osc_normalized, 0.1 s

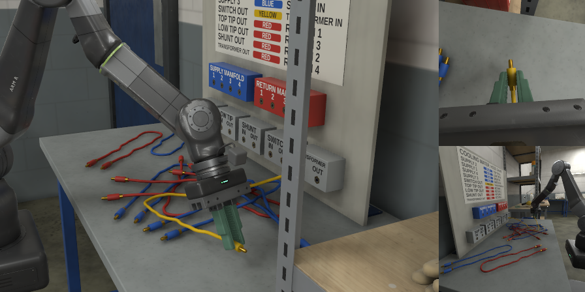R 452 -429 54, 11 -42 -90, -97 -25 0, 13. Base. Camera 60 -1128 498, 44 84 -31, 89 -46 1

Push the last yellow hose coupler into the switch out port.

[0.069, 0.120, 0.081, -0.001, 0.002, 0.159, 1.00, 0.000, 0.000, 0.000]
